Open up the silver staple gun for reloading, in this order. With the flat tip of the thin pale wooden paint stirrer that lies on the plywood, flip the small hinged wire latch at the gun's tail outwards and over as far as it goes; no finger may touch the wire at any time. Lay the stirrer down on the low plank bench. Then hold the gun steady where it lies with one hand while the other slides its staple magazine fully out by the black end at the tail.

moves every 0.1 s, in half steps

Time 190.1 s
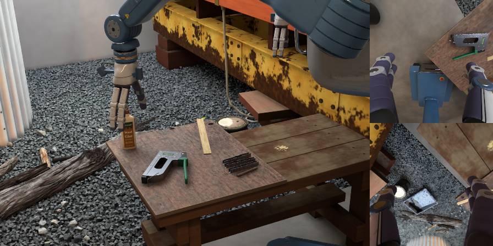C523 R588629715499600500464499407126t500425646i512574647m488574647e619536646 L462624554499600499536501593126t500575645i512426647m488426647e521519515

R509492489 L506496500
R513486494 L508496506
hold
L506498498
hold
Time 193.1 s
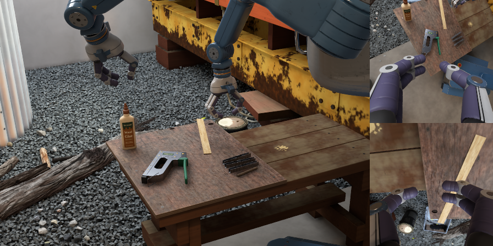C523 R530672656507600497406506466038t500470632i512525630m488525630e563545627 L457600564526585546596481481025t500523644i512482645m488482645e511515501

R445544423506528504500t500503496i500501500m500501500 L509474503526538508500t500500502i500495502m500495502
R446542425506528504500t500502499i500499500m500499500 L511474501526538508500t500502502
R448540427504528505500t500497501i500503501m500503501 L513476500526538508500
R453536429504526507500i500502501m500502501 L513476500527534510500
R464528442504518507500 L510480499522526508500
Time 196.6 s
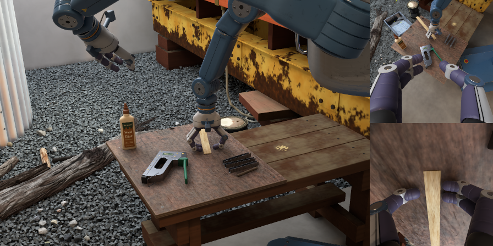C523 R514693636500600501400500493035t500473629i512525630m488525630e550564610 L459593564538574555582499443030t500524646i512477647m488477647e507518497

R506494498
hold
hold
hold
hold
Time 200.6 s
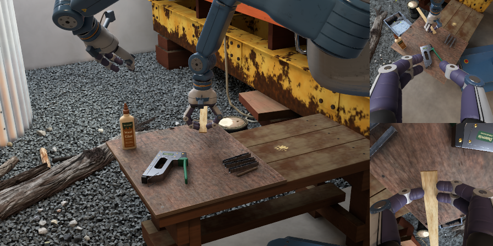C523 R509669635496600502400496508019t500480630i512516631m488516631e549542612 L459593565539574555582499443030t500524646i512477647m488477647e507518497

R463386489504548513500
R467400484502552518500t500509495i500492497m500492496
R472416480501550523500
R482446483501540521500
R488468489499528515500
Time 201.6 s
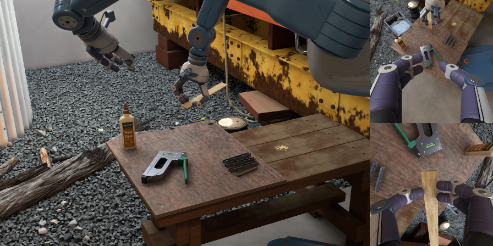C523 R500648631479597507416478549019t500480630i512516631m488516632e552519609 L459593565539574555582499443030t500524646i512477647m488477647e507518497

R501488497501506504500
R496468493500518513500
R490440482496532527500
R495416472494542538500
R489414468491544541500
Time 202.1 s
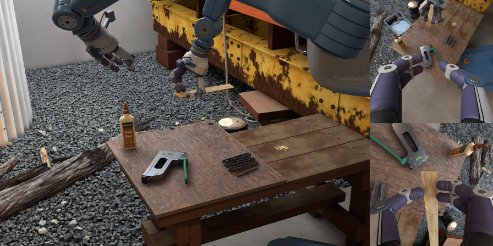C523 R495636627461592511435465568019t500480630i512516631m488516632e556511608 L459593565539574555582499443030t500524646i512477647m488477647e507518497

R491426472491536535500
R499446479491524524500
R508476487
hold
hold
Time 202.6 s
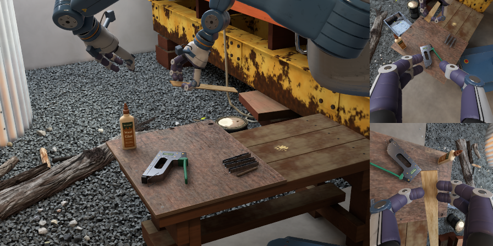C523 R493628623451586513451460577019t500480630i512516631m488516632e559503604 L459593565539574555582499443030t500524646i512477647m488477647e507518497

hold
R508496499
hold
R504494499499504504500
R498492494497510509500
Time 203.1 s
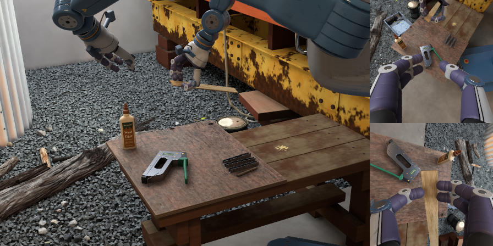C523 R493627623450585514453460579019t500480630i512516631m488516632e559503605 L459593565539574555582499443030t500524646i512477647m488477647e507518497

R492488488493520517500
R485484482488528527500
R482484479484532535500
R480486479480534536500
R478488480479534537500
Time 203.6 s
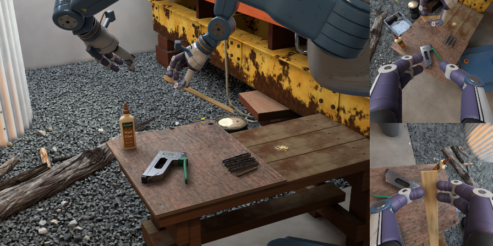C523 R487624619434572519486463592019t500480630i512516631m488516632e556504600 L459593565539574555582499443030t500524646i512477647m488477647e507518497

R478490480477534537500
R480486477475532540500
R482484479473530540500
R483478480473528540500
R485476480472526541500
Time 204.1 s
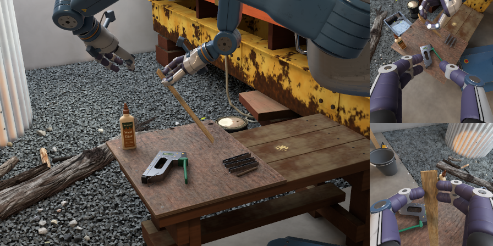C523 R481619614418552526521486597019t500480630i512516632m488516632e549509592 L459593565539574555582499443030t500524646i512477647m488477647e507518497

R485474480472526541500
R485474480470524542500
R485480482472522541500
R488492483472522543500
R488506483474522542500
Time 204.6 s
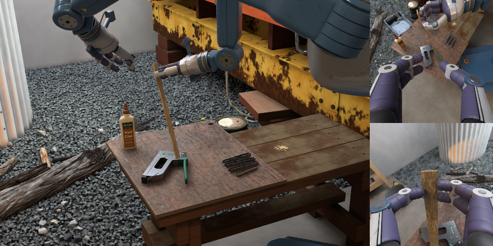C523 R477615610410527533539521589019t500480630i512516632m488516632e542517583 L459593565539574555582499443030t500524646i512477647m488477647e507518497

R492520482476520542500
R494526481482516535500
R499522485488512527500
R501512491494508515500
R504504494498504507500t500510494i500493496
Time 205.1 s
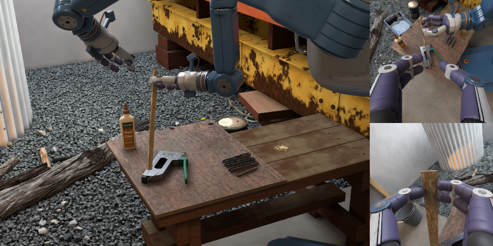C523 R475619607410510541542541581019t500480630i512516632m488516632e536532576 L459593565539574555582499443030t500524646i512477647m488477647e507518497

R503500497
hold
hold
hold
hold
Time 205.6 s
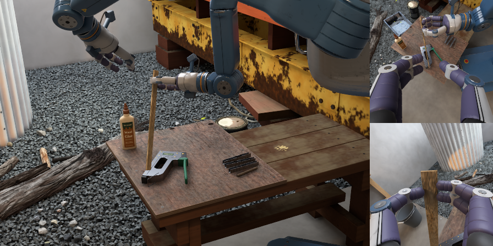C523 R476620607410509542542541581019t500480630i512516631m488516632e536533575 L459593565539574555582499443030t500524646i512477647m488477647e507518497

R503496497
hold
hold
hold
R501500497
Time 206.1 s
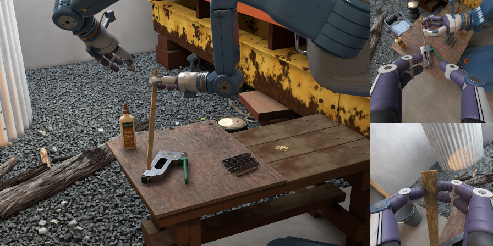C523 R476619607410509542542541581019t500480630i512516631m488516632e536533575 L459593565539574555582499443030t500524646i512477647m488477647e507518497

R501504496
R503508495501498502500
R502508493
R503508495501500502500
R502508493501500502500
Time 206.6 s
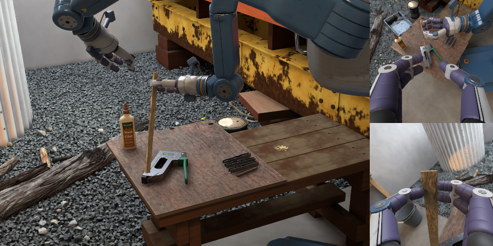C523 R475622606409508541541541582019t500480630i512516631m488516632e535535575 L459593565539574555582499443030t500524646i512477647m488477647e507518497

R502508493
R500508494501500502500
R502508493
R502508493
R500508494
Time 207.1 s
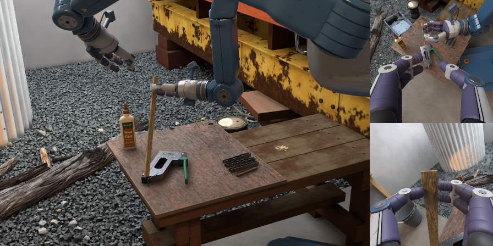C523 R475624604409507541540541582019t500480630i512516631m488516632e535538575 L459593565539574555582499443030t500524646i512477647m488477647e507518497

R501508496
R503510495
R503510495
R500508494
R500508494
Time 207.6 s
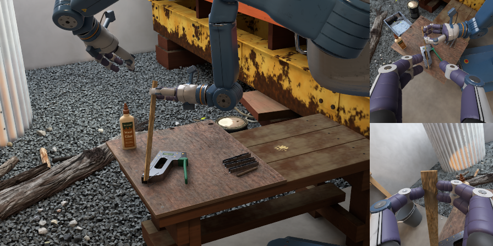C523 R474627603409507541540541582019t500480630i512516631m488516632e535541574 L459593565539574555582499443030t500524646i512477647m488477647e507518497

R500508494
R503508495
R503508495
R501508496
R500508494
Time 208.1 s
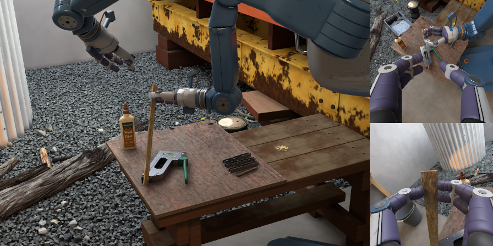C523 R474630602409507541540541582019t500480630i512516631m488516632e535544574 L459593565539574555582499443030t500524646i512477647m488477647e507518497

R501506496
R503504495
hold
hold
R502498499
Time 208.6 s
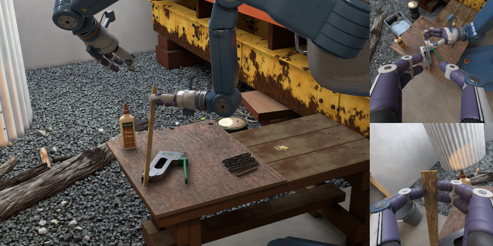C523 R474631602409507541540541582019t500480630i512516631m488516632e534545574 L459593565539574555582499443030t500524646i512477647m488477647e507518497

R494498502499500496500
R484498508497500491500
R469498515493500485500
R460502520491500480500
R458504520491500478500
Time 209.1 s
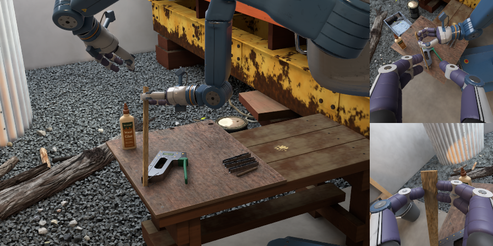C523 R467632605411520540545540580019t500480630i512516631m488516632e535541575 L459593565539574555582499443030t500524646i512477647m488477647e507518497

R460504518491500478500
R465506516491500478500
R467508515491500480500
R467510515489500480500
R468510513490500482500
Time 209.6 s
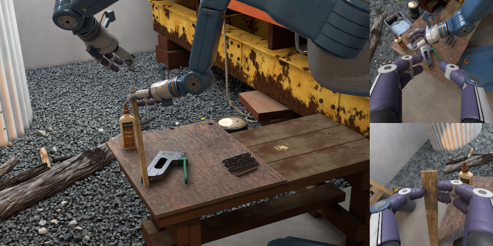C523 R457635610416539538552538576019t500480630i512516631m488516632e536535578 L459593565539574555582499443030t500524646i512477647m488477647e507518497

R478508509493500485500
R487504506497500491500
R494500502
R500498500499500498500
hold
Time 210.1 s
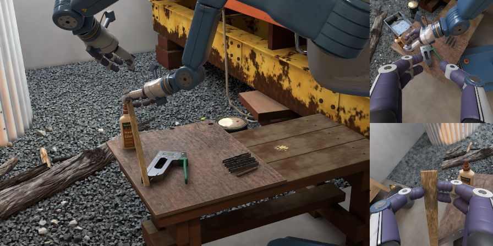C523 R454636611418545537554537576019t500480630i512516631m488516632e536535579 L459593565539574555582499443030t500524646i512477647m488477647e507518497

R504498499
hold
hold
R508496493
R515496489
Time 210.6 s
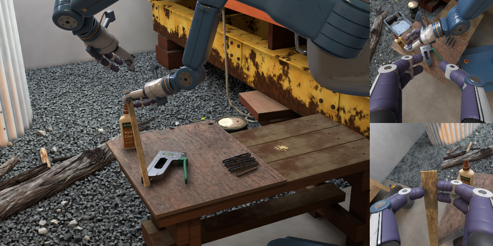C523 R455636610418545537554537576019t500480630i512516631m488516632e536535579 L459593565539574555582499443030t500524646i512477647m488477647e507518497

R526494483
R533494478
R534494480501500502500
R531496485
R527498493
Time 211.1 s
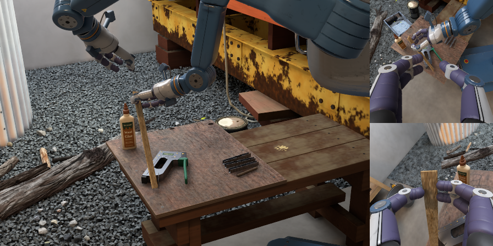C523 R462636607418544537554537576019t500480630i512516631m488516632e536532575 L459593565539574555582499443030t500524646i512477647m488477647e507518497

R525498498
R527498504
R528498508
R527498510
R523498513
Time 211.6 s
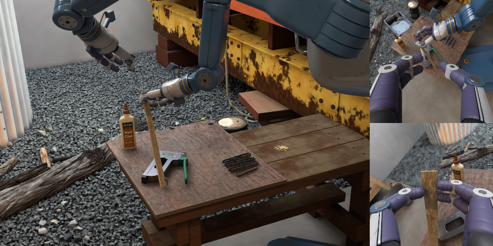C523 R468636608418544537554537576019t500480630i512516631m488516632e537530577 L459593565539574555582499443030t500524646i512477647m488477647e507518497

R520498516
R519498519
R515498520
R510498518
R508498512
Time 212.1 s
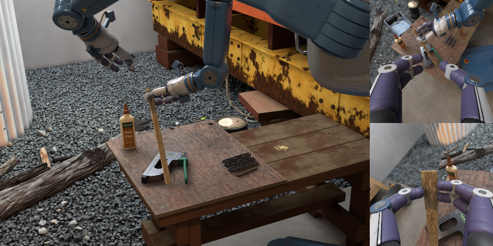C523 R471636613418544537554537576019t500480630i512516631m488516632e538530583 L459593565539574555582499443030t500524646i512477647m488477647e507518497

R506498506
Rt500510493i500493497m500493497
R503498501
hold
hold
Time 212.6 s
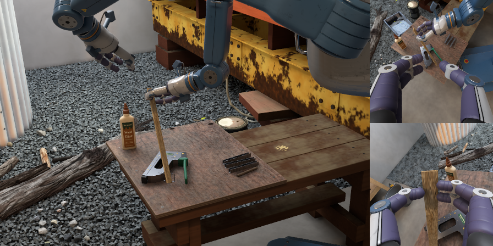C523 R471636614418544537554537575019t500480630i512517632m488516632e538530584 L459593565539574555582499443030t500524646i512477647m488477647e507518497

R503488495502500499500
R501478489
R499464484503502497500
R498454482504502494500
R503454489506496487500
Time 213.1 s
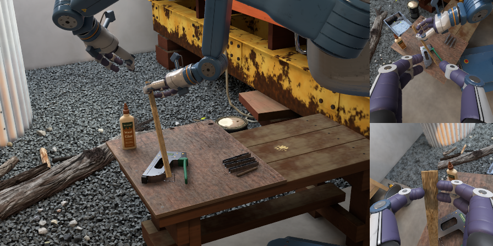C523 R471629611420546538556534576019t500480629i512517632m488517632e539524578 L459593565539574555582499443030t500524646i512477647m488477647e507518497

R514466504508488478500
R530478521511480471500
R545486534516476465500
R559490537525472466500
R567492537530470469500
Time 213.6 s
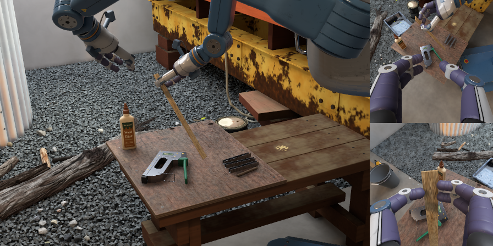C523 R481625617427561532545507589019t500480629i512517632m488517632e546511587 L459593565539574555582499443030t500524646i512477647m488477647e507518497

R570498533533468472500
R568502532534468474500
R562512534528466472500
R556520534521464468500
R545528534509464463500
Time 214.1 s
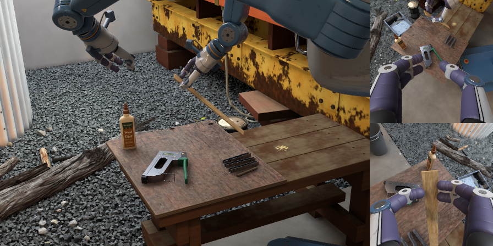C523 R497628626436572526514478597019t500480629i512517632m488517632e558507607 L459593565539574555582499443030t500524646i512477647m488477647e507518497

R536530532500468462500
R530524526496474468500t500509495i500492496m500492495
R525514519495482478500
R516504509496492489500
R509498503499498496500
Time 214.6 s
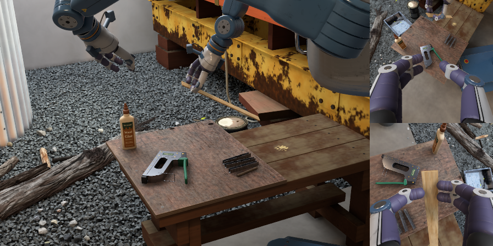C523 R502633630448585513493481598019t500480629i512517632m488517632e567508618 L459593565539574555582499443030t500524646i512477647m488477647e507518497

hold
hold
hold
hold
R504496499
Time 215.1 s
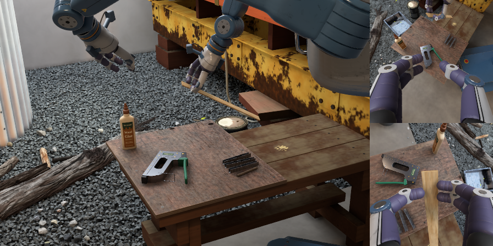C523 R502633630448585513493480598019t500480629i512517632m488517632e567508618 L459593565539574555582499443030t500524646i512477647m488477647e507518497

hold
hold
hold
R507496502499500498500
R514502510497496492500
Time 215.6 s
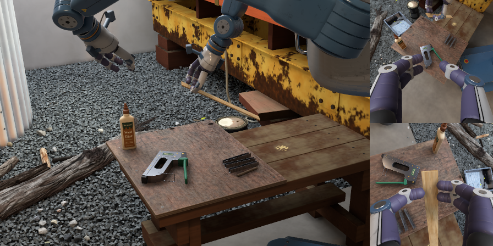C523 R502634630449585513493481598019t500480629i512517632m488517632e567508618 L459593565539574555582499443030t500524646i512477647m488477647e507518497

R529508524497492484500
R553510537492486475500
R560516541487482468500
R557516538487482468500
R551506527490486476500
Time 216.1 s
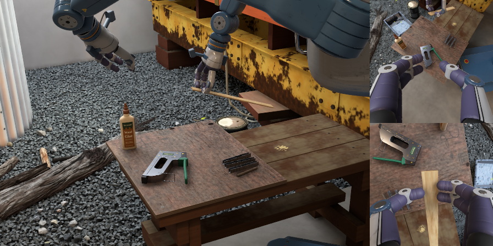C523 R511640639468595499477493597019t500480629i512517632m488517632e572513625 L459593565539574555582499443030t500524646i512477647m488477647e507518497

R536498513493490485500
hold
hold
Rt500509496i500491495m500491495
R509494501
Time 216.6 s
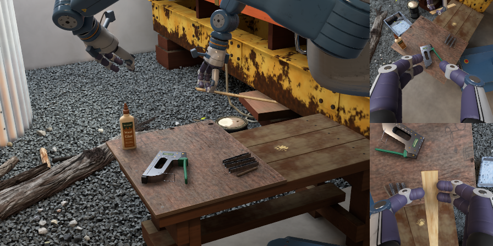C523 R514640640472596495473497596019t500480630i512516632m488516632e574514627 L459593565539574555582499443030t500524646i512477647m488477647e507518497

R511494503501500497500
R525500511500500494500
R541510522497498486500
R566526541497494478500
R585540554497490473500
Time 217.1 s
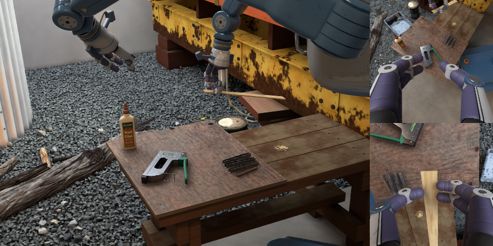C523 R523644646483598493470502595019t500479630i512516631m488516631e576517630 L459593565539574555582499443030t500524646i512477647m488477647e507518497

R595554557497490473500
R594562553499492477500
R594574547503494482500
R587578540507494489500
R587584534510494492500i500493497m500492496
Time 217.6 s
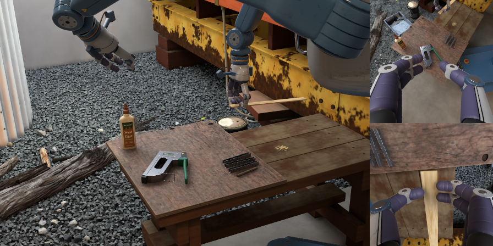C523 R545663658498600492464506593019t500479630i512516631m488516631e580532637 L459593565539574555582499443030t500524646i512477647m488477647e507518497

R583582529513494496500
R575578523512494498500
R565576518512496498500
R540572512
R518566503
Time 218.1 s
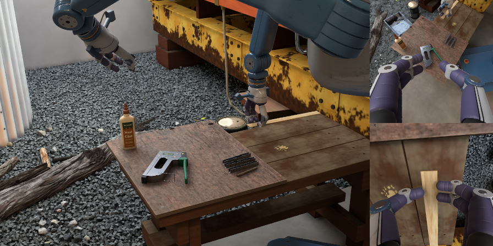C523 R559684664500600500461500592019t500479630i512516631m488516631e580548638 L459593565538574555582499443030t500524646i512477647m488477647e507518497

R502554499503498501500
R501544497
R501532497
R504520499
R502510499
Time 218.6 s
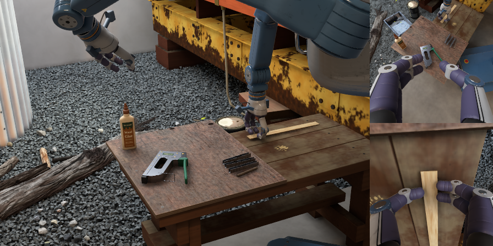C523 R559694663500600501460499592019t500479630i512516631m488516631e574560634 L459593565539574555582499443030t500524646i512477647m488477647e507518497

R502506499
hold
hold
hold
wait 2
R504496501
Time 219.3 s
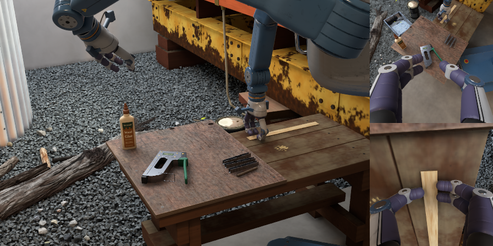C523 R559695663500600501460499592019t500479630i512516631m488516631e574561634 L459593565539574555582499443030t500524646i512477647m488477647e507518497

R506496500
R506496500
hold
hold
Rt500508496i500495498m500494498
Rt500503498i500498499m500498499
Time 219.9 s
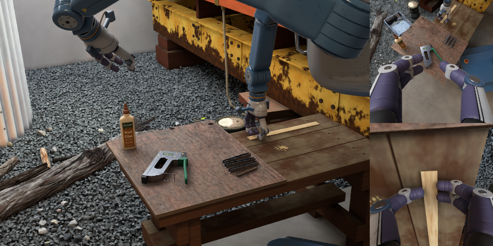C523 R559695663500600501460499592019t500479630i512516631m488516631e574561634 L459593565539574555582499443030t500524646i512477647m488477647e507518497

Rt500499500i500501500m500501500
Rt500496500i500503500m500503500
Rt500494500i500506500m500506500
Rt500490500i500513500m500513500
Rm500511499
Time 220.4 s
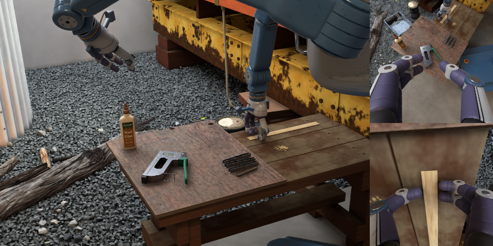C523 R559695663500600501460499592031t500474630i512522631m488522632e574561634 L459593565539574555582499443030t500524646i512477647m488477647e507518497

Rt500496499i500507499
hold
R502494499
R504490499
R504482501
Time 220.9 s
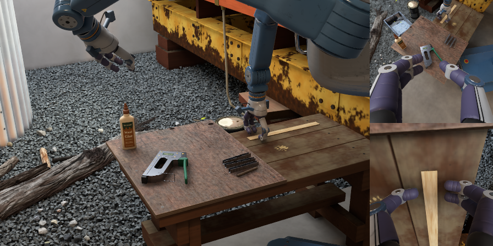C523 R559694663500600501460499592042t500470629i512529631m488529631e574560634 L459593565539574555582499443030t500524646i512477647m488477647e507518497

R504472501
R503456501
R506444500
R506446500
R506460498
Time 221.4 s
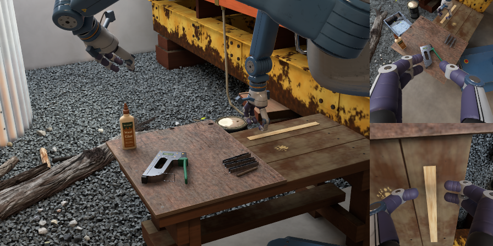C523 R559685663499600501460499592042t500470629i512529631m488529631e579550638 L459593565539574555582499443030t500524646i512477647m488477647e507518497

R506476498
hold
R506494498499500498500
hold
hold
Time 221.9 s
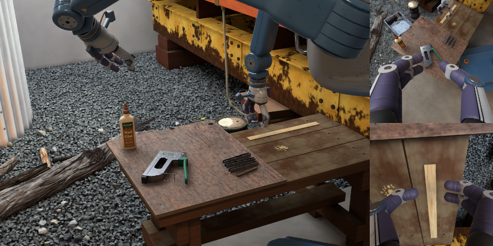C523 R559682663500600500460500592042t500470629i512529631m488529631e580548638 L459593565539574555582499443030t500524646i512477647m488477647e507518497

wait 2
Rt500498502i500502502m500502502
Rt500491510i500512510m500511510
Rt500474517i500528516m500527516
Rt500467515i500534514m500533514
Rt500469507i500529507m500529507
